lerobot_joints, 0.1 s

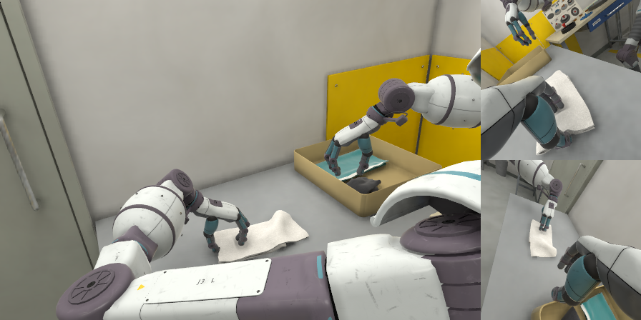R joints 104 59 -71 119 83 -61 5, 655 -141 182, -1 1 -100, 58 81 0, 46, tips 21 25 153, 30 91 155, 6 91 154. L joints 93 54 -72 88 114 -71 -74, 715 251 23, 0 -7 -100, 12 99 -7, 57, tips 21 -15 153, 30 -93 155, 6 -93 154. Torso joints 405. Base. Camera -85 524 704, 83 -35 -44, -42 -90 -8
{"right_j1.pos": 103.5, "right_j2.pos": 58.8, "right_j3.pos": -70.8, "right_j4.pos": 119.0, "right_j5.pos": 83.0, "right_j6.pos": -61.4, "right_j7.pos": 4.6, "right_grip.pos": 38, "right_thumb_x.pos": 21.2, "right_thumb_y.pos": 25.1, "right_thumb_z.pos": 153.2, "right_index_x.pos": 29.7, "right_index_y.pos": 91.2, "right_index_z.pos": 154.7, "right_middle_x.pos": 5.8, "right_middle_y.pos": 90.9, "right_middle_z.pos": 154.1, "left_j1.pos": 93.0, "left_j2.pos": 54.1, "left_j3.pos": -71.5, "left_j4.pos": 87.7, "left_j5.pos": 113.8, "left_j6.pos": -70.5, "left_j7.pos": -74.0, "left_grip.pos": 48, "left_thumb_x.pos": 20.8, "left_thumb_y.pos": -15.0, "left_thumb_z.pos": 153.1, "left_index_x.pos": 29.9, "left_index_y.pos": -92.8, "left_index_z.pos": 154.6, "left_middle_x.pos": 6.0, "left_middle_y.pos": -92.6, "left_middle_z.pos": 154.2, "t1.pos": 405.4, "forward.pos": 0.0, "left.pos": 0.0, "turn_left.pos": 0.0}

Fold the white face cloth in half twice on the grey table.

{"right_j1.pos": 103.5, "right_j2.pos": 58.7, "right_j3.pos": -70.8, "right_j4.pos": 118.9, "right_j5.pos": 83.1, "right_j6.pos": -61.5, "right_j7.pos": 4.5, "right_grip.pos": 38, "right_thumb_x.pos": 21.4, "right_thumb_y.pos": 24.6, "right_thumb_z.pos": 153.2, "right_index_x.pos": 29.7, "right_index_y.pos": 91.0, "right_index_z.pos": 154.7, "right_middle_x.pos": 5.8, "right_middle_y.pos": 91.0, "right_middle_z.pos": 154.0, "left_j1.pos": 92.6, "left_j2.pos": 53.9, "left_j3.pos": -71.5, "left_j4.pos": 87.6, "left_j5.pos": 113.9, "left_j6.pos": -70.2, "left_j7.pos": -74.1, "left_grip.pos": 40, "left_thumb_x.pos": 21.3, "left_thumb_y.pos": -20.8, "left_thumb_z.pos": 153.1, "left_index_x.pos": 29.9, "left_index_y.pos": -87.8, "left_index_z.pos": 154.6, "left_middle_x.pos": 6.0, "left_middle_y.pos": -87.7, "left_middle_z.pos": 154.3, "t1.pos": 405.3, "forward.pos": 0.1, "left.pos": -0.1, "turn_left.pos": 0.0}
